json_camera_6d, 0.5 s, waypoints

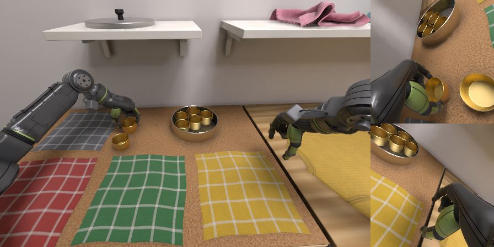R 267 60 441, 0 78 62, -5 -62 78, 42, tips 15 7 124, 15 86 126, 6 44 74, -10 40 66, -22 40 59. L -228 -2 622, -4 73 68, -88 29 -37, 34, tips 15 -12 124, 15 -79 125, 6 -44 67, -9 -40 60, -21 -40 54. Base. Head -3 38. Camera 1222, 0 -79 -62
{"right": {"position": [0.267, 0.060, 0.441], "rotation": [-0.999, 0.030, -0.040, -0.050, -0.621, 0.782], "gripper": 0.042, "thumb": [0.015, 0.007, 0.124], "index": [0.015, 0.086, 0.126], "middle": [0.006, 0.044, 0.074], "ring": [-0.010, 0.040, 0.066], "little": [-0.022, 0.040, 0.059]}, "left": {"position": [-0.228, -0.002, 0.622], "rotation": [0.468, 0.615, -0.635, -0.883, 0.290, -0.369], "gripper": 0.034, "thumb": [0.015, -0.012, 0.124], "index": [0.015, -0.079, 0.125], "middle": [0.006, -0.044, 0.067], "ring": [-0.009, -0.040, 0.060], "little": [-0.021, -0.040, 0.054]}, "base": [0.000, 0.000, 0.000], "head": [-0.052, 0.663]}

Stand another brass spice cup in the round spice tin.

{"right": {"position": [0.268, 0.060, 0.441], "rotation": [-0.999, 0.030, -0.040, -0.050, -0.621, 0.782], "gripper": 0.042, "thumb": [0.015, 0.007, 0.124], "index": [0.014, 0.087, 0.126], "middle": [0.006, 0.044, 0.074], "ring": [-0.010, 0.041, 0.066], "little": [-0.021, 0.040, 0.059]}, "left": {"position": [-0.227, -0.029, 0.600], "rotation": [0.468, 0.615, -0.635, -0.883, 0.290, -0.369], "gripper": 0.020, "thumb": [0.015, -0.028, 0.122], "index": [0.016, -0.064, 0.123], "middle": [0.006, -0.044, 0.063], "ring": [-0.010, -0.041, 0.057], "little": [-0.021, -0.041, 0.051]}, "base": [0.000, 0.000, 0.000], "head": [-0.052, 0.664]}
